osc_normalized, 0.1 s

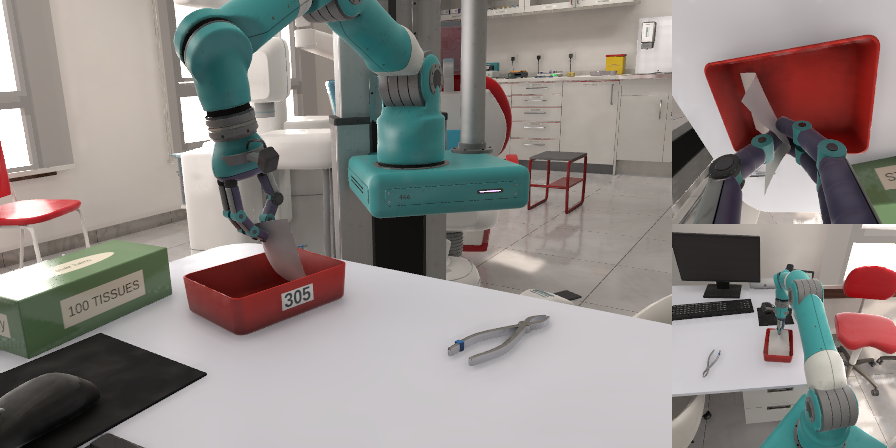R 434 -294 105, -9 16 -98, 48 -86 -18, 0, tips 0 -6 122, 10 0 124, -10 2 124. Camera 1170 -277 293, -96 11 -25, 12 99 -4

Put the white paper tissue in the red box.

[0.032, -0.037, -0.060, 0.000, 0.000, 0.000, 1.00, 0.000, 0.000, 0.000, 0.000, 0.000, 0.000, 0.000, 0.000, 0.000]
